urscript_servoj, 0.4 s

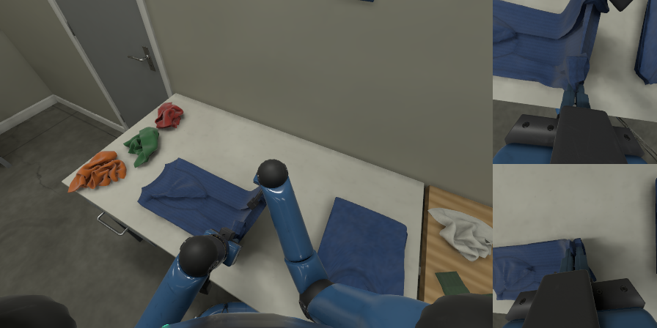R joints -24 10 118 -14 -105 45, 512 -85 1009, 42 -7 -90, -44 -89 -14, 8. L joints -40 -19 146 -5 -99 8, 316 38 1008, 41 -22 -89, -49 -87 0, 7. Torso joints 735. Base. Head 0 52. Camera 101 -7 1655, 62 0 -79, 0 -100 0
servoj([-0.4161, 0.1684, 2.0519, -0.2464, -1.8399, 0.7891]) # right
rq_move(234) # right
servoj([-0.6905, -0.3365, 2.5479, -0.0820, -1.7346, 0.1436]) # left
rq_move(235) # left
set_torso([0.735])
set_base([0.000, 0.000, 0.0000])
set_head([-0.0016, 0.9070])

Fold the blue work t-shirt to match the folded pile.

servoj([-0.4162, 0.1679, 2.0500, -0.2475, -1.8368, 0.7888]) # right
rq_move(243) # right
servoj([-0.6882, -0.3376, 2.5486, -0.0803, -1.7337, 0.1421]) # left
rq_move(237) # left
set_base([0.041, 0.074, 0.0020])
